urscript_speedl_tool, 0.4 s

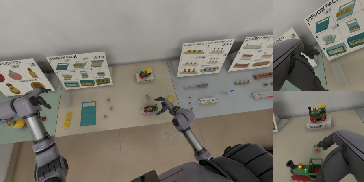R 152 777 177, -70 72 -7, 4 14 99, 96, tips 15 -12 123, 26 102 126, 5 107 125, -11 40 66, -27 38 59. L -553 632 193, 0 100 0, 36 0 -93, 96, tips 15 12 123, 26 -105 124, 5 -106 125, -16 -106 122, -40 -102 103. Base. Camera 882, 0 93 36, 100 0 0

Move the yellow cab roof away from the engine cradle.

speedl(in_tool([-0.066, 0.065, -0.070, 0.20, -0.57, -0.42]), a=5) # right
rq_move(63) # right
set_thumb([0.000, 0.047, 0.003]) # right
set_index([-0.002, -0.032, 0.003]) # right
set_middle([0.000, -0.037, 0.002]) # right
set_ring([0.000, 0.000, 0.000]) # right
set_little([0.000, 0.000, 0.000]) # right
speedl(in_tool([0.000, 0.000, 0.000, 0.00, 0.00, 0.00]), a=5) # left
rq_move(0) # left
set_thumb([0.000, 0.000, 0.000]) # left
set_index([0.000, 0.000, 0.000]) # left
set_middle([0.000, 0.000, 0.000]) # left
set_ring([0.000, 0.000, 0.000]) # left
set_little([0.000, 0.000, 0.000]) # left
set_base([0.000, 0.000, 0.000])
